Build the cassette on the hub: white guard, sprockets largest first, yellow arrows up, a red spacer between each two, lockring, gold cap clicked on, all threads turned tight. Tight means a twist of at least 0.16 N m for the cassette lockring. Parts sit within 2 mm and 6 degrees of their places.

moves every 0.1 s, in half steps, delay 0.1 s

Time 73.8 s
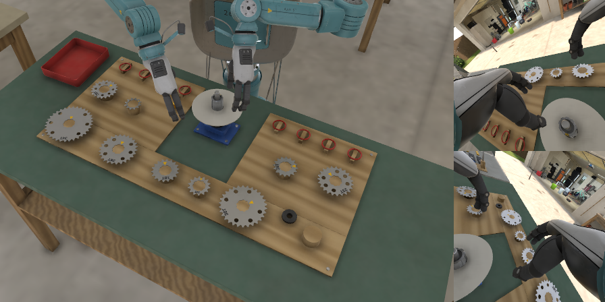C552 R468694436519598506520502402070t515505624i524589625m506589625e416643521 L506694445482598498477498597070t515496624i524410625m506411625e582658487

R457500418 L458500421
R472502446498498502500 L473502448496502501500
R487502473 L487502471
R496500491
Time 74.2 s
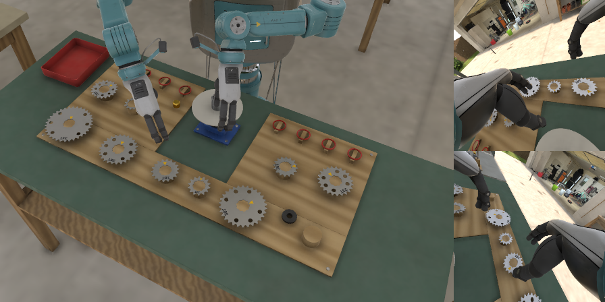C552 R460694421519598506523502403070t515505624i524589625m506589625e429653511 L498694429482598497479499598070t515496624i524410625m506411625e567659488

R498500498
hold
hold
hold
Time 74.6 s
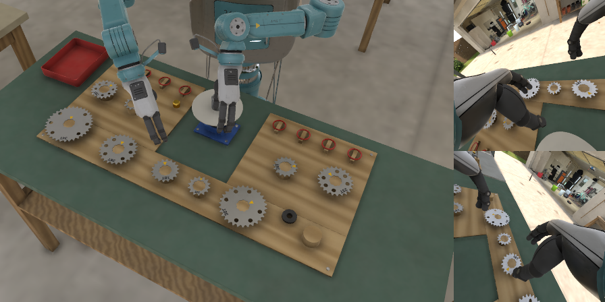C552 R460694420519598506522501403070t515505624i524589625m506589625e429653511 L498694429481598497479499598070t515496624i524410625m506411625e567659488

B501498497
B502489485
B504477469
B505465454
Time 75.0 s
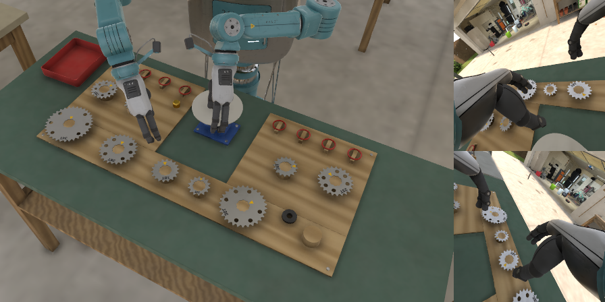C552 R448694423518598505518501402070t515505624i524589625m506589625e420652515 L486694430481598497483499599070t515496624i524410625m506411625e557659485

B506457443
B506452437
B506452436
B506456440
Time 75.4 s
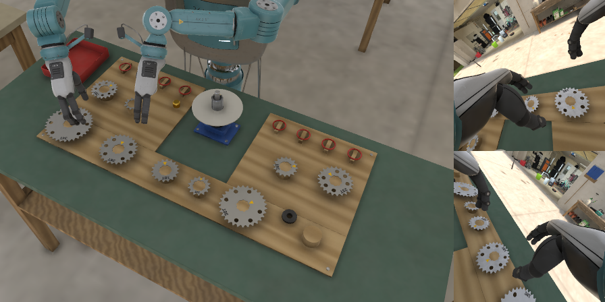C552 R395694441519598501499501400070t515505624i524589625m506589625e386653537 L434694441481598501502499600070t515496624i524410625m506411625e515659482

B505463449
R504498499500500502500 B504473463
B502485480
hold
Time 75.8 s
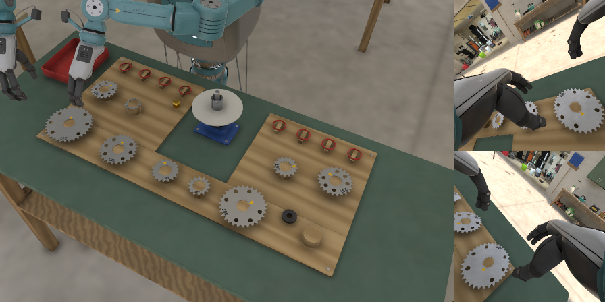C552 R365694458519598498487501401070t515505624i524589625m506589625e369653552 L404694453482598503514500599070t515496624i524410625m506411625e491659483

hold
hold
hold
hold
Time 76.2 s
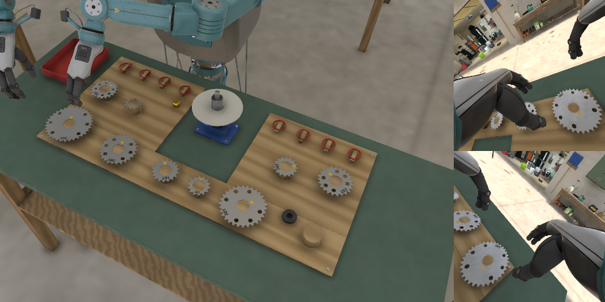C552 R366694458519598498487501401070t515505624i524589625m506589625e368652553 L404694452481598503514499599070t515496624i524410625m506411625e489659484

hold
L500500500
hold
hold
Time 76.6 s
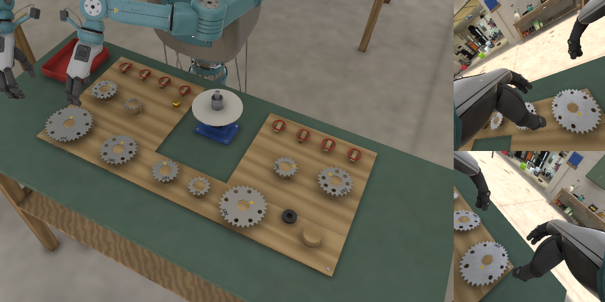C552 R366694458519598498487501401070t515505624i524589625m506589625e368652554 L404694453481598503514499599070t515496624i524410625m506411625e489659484

hold
R500518500 L500518500
R500540500 L500540500
R498574502 L498574500
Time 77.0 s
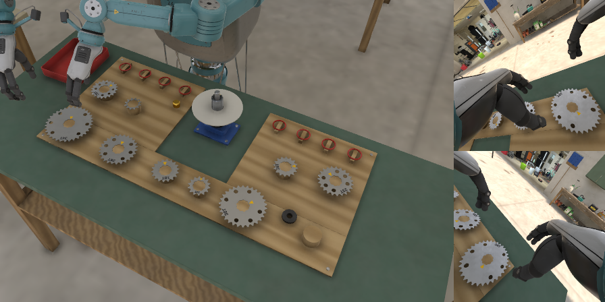C552 R366698458519598498487501401070t515505624i524589625m506589625e367654554 L404698453481598503514500599070t515496624i524410625m506411625e489661483

R496600501 L498600500
R496614499e492552499 L498614500e503556496
R498610500e497550495 L498610500e500552500
R500584502e501540496 L498584500e499542504
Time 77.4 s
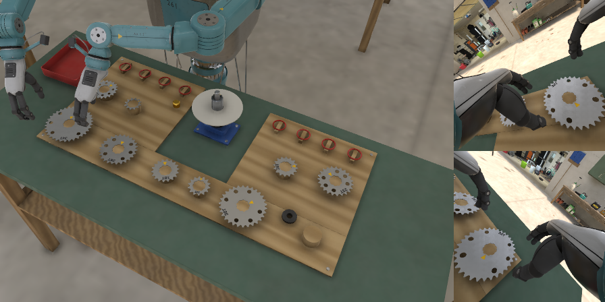C552 R365720458519598499487501401070t515505624i524589625m506589625e365665554 L404721452481598503514499599070t515496624i524410625m506411625e490672483

R500554502 L500554500e499528504
R500524500 L500524500
R500510500
L500500500
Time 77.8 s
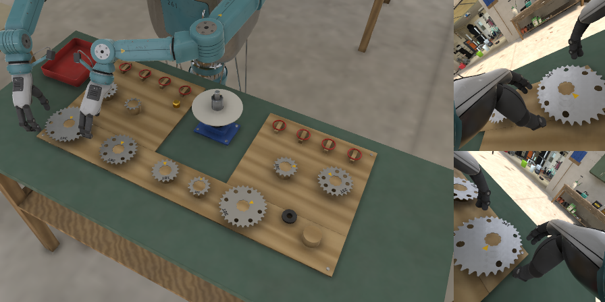C552 R365728458519598498487501401070t515505624i524589625m506589625e366669553 L404728452481598503514499599070t515496624i524410625m506411625e489676483

hold
L500500500
R500506500 L500508500
R500514498 L500516500
R502522498 L498522500
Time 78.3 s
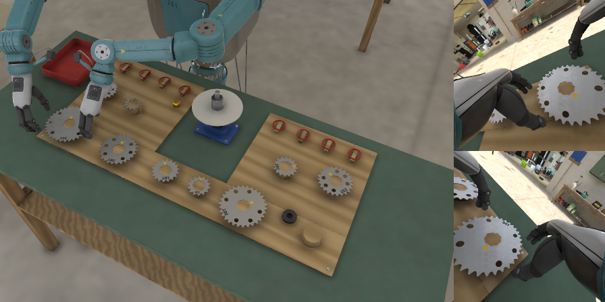C552 R365729458519598498487501401070t515505624i524589625m506589625e366670553 L404729453481598503514499599070t515496624i524410625m506411625e489677483

R502524500 L498524500
R500524500 L500524500
R500520500 L500520500
R502510498 L498512500
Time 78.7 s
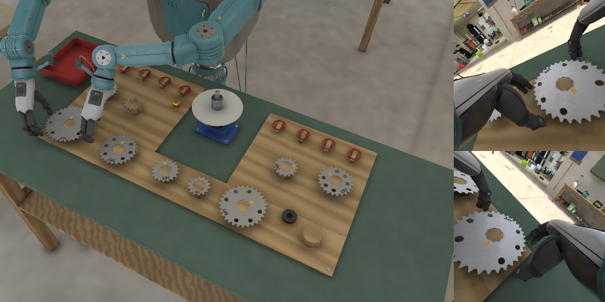C552 R365733458519598498487501401070t515505624i524589625m506589625e366672553 L403733452481598503514499599070t515496624i524410625m506411625e489679484

R504504499 L494504501
R506500499 L493500503
R508500500 L491500502
R508500500 L492500500
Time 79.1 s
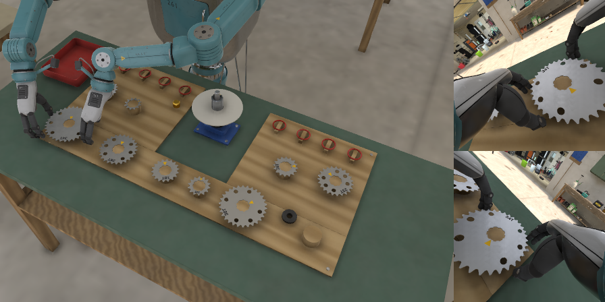C552 R366735458519598498487501401070t515505624i524589625m506589625e367673552 L402735453481598503514499599070t515496624i524410625m506411625e488680485

R508500500 L491500502
R508500500 L493500503
R506498499 L494498501
R504492501 L496490499
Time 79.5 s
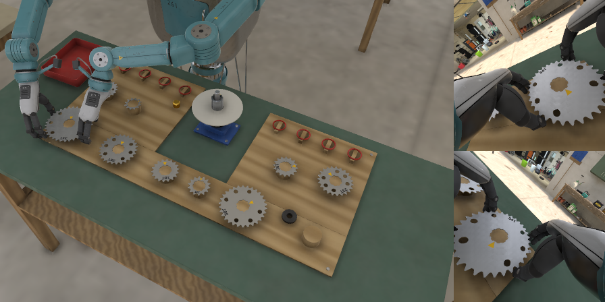C552 R368735457519598498487501401070t515504624i524589625m506589625e366672552 L401735453481598503514499599070t515496624i524410625m506411625e486680486

R502482500 L498482500
R502470500 L498472502
R502466498 L500466502t502500500i500501500
R502470498t502500500i501499500 L500468500
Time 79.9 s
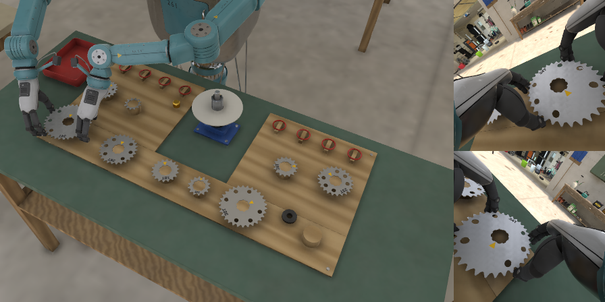C552 R368730458519598498487501401070t514504624i523590625m506589625e366669553 L400731453481598503514499599070t514496624i524410625m506411625e486678486

R502476498 L500476500
hold
Rt503500501 L498494500t503499500
R502500500 L498498500
